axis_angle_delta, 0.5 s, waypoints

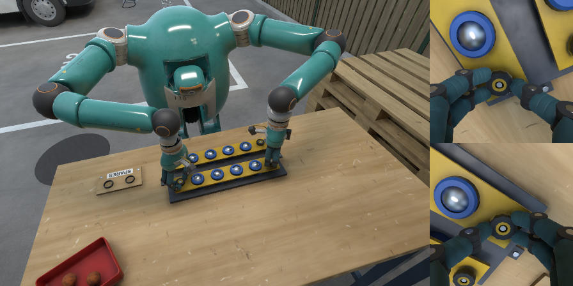R 460 -104 901, 0 -1 -100, 60 -80 1, 19, tips 0 -18 144, 12 18 146, -12 17 146. L 458 206 903, 0 0 -100, -87 50 0, 19, tips 0 18 145, 12 -18 146, -12 -18 146. Base. Camera 924 -73 1493, -70 14 -70, 24 97 -5

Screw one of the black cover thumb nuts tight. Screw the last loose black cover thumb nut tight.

right position: -0.1 0.1 0.5; rotation: 0.61 0.52 -0.60 0.2; gripper: 2.5; thumb: 0.0 -0.4 0.0; index: 0.0 0.4 0.1; middle: 0.0 0.4 0.1
left position: 0.0 0.0 0.4; rotation: 0.00 0.48 -0.88 0.3; gripper: 2.5; thumb: 0.0 0.4 0.0; index: 0.0 -0.4 0.0; middle: 0.0 -0.4 0.0
base: 0.0 0.0 0.0
